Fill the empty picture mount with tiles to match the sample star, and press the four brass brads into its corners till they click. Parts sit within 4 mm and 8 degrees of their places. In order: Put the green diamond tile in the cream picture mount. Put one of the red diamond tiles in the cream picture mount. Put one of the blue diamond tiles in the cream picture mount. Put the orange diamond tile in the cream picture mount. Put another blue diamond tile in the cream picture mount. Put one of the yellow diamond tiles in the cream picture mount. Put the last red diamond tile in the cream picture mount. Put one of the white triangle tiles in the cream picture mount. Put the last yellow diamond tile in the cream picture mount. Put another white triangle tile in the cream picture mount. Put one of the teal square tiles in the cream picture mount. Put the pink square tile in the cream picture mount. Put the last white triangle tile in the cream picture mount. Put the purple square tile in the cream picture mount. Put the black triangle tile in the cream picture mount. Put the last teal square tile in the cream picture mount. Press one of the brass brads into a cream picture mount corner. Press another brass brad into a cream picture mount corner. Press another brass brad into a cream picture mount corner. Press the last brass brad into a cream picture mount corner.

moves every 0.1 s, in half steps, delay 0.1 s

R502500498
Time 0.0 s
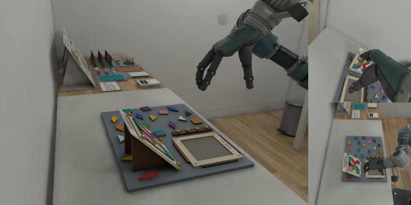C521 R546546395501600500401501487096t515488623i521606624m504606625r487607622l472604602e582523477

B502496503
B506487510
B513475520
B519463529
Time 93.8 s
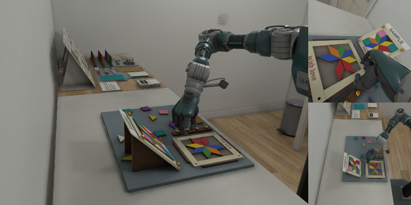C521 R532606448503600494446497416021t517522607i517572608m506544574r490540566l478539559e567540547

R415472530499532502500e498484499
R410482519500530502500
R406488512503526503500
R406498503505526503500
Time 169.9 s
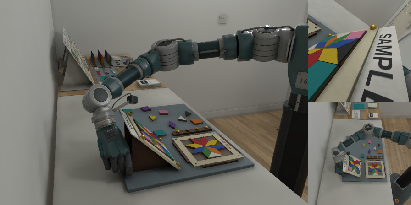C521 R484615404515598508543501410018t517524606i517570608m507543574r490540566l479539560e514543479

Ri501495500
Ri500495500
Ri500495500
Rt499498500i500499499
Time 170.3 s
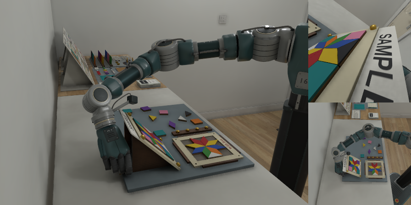C521 R484615404515598508543501410011t518528606i517565608m507543574r490540566l479539560e514543479

Rt500501499i501497498m500500498r500500498l500500498
Rm500500497r500500497l501500497
R504498502t500504499i500496499m500500497r500500497
R505492503m500500497r500500497l501501497
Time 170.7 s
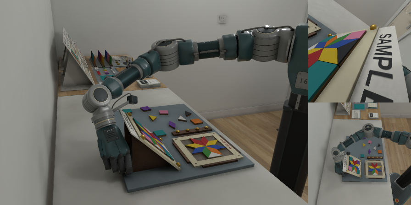C521 R484615404515598508543501410012t518527606i518564607m507543572r490540564l479539557e514543479

R505488503i501495499m500500497r500500497
R504484505i501495498m500500497r500500497l500500498
R502484505m500500497r500500497l500500498
R491480509
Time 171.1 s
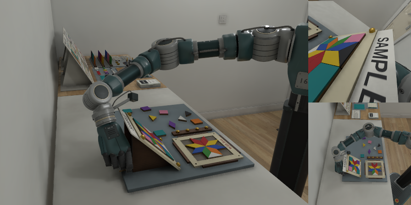C521 R484612404515599508543501410011t518528607i518564608m507543568r490540560l479540555e514542480

R476476515m500501498r500501498l500501498
R455470517503500499500
R441462514
R450440505501498503500m500500499r500502499
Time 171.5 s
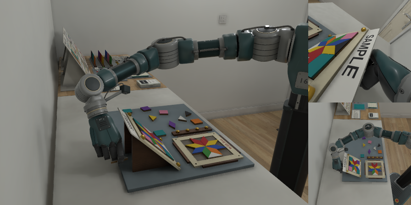C521 R476607407516598509543501410011t518528607i518564608m507544565r490541558l478541552e514542478

R470420500500498504500
R486404506498498504500e498466495
R495398518498496504500e496458507
R504398522498492504500
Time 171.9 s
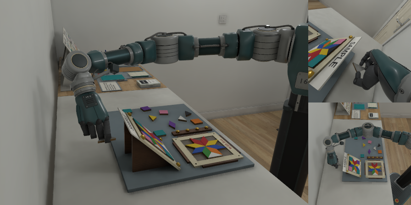C521 R469589408513599508544501410011t518528607i518564608m507544565r490542557l478541552e513537474

R516406526499486502500
R541428533499472502500
R567454540500458500500
R585488540503452499500
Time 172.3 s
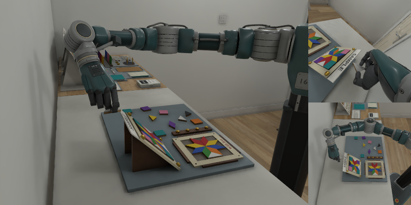C521 R474571415510599509558501419011t518528607i518564608m507544565r490542557l478541552e513530480

R595520534503454499500
R598538529504458497500
R596542528504460497500
R597546526502462496500
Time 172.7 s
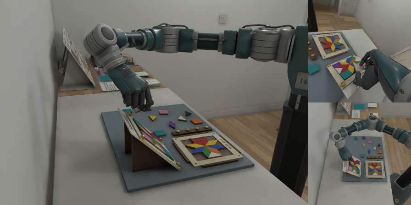C521 R491574421507599513579502439011t518528607i518564608m507544565r490542557l478541552e515531491

R597548526502464496500
R597548526501466498500
R595548525501466498500
R595550525501466498500
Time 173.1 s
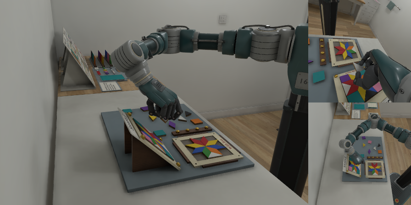C521 R514586428503599516594502466011t518528607i518564608m507544565r490542557l478541552e518533498

R595552525501468498500
R594550527503468499500
R593548526504468497500
R593548524501468498500
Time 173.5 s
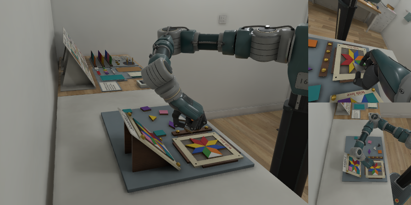C521 R531595432500598518599502488011t518528607i518564608m507544565r490542557l478541552e519534501

R593546524501468498500e494506486
R591544525501468498500e493506483
R581538522499470497500
R564528520499478497500
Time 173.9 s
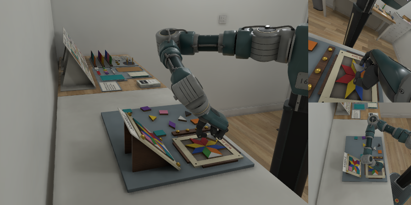C521 R553607438496598519599501516011t518528607i518564608m507544565r490542557l478541552e518536498

R544516514498486499500
R523506508500492500500
hold
hold
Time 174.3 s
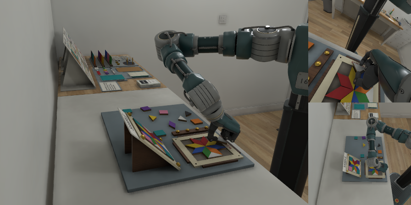C521 R561610441495598518597500525011t518528607i518564608m507544565r490542557l478541552e517538494

hold
hold
R502500501
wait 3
R505502494503494499500
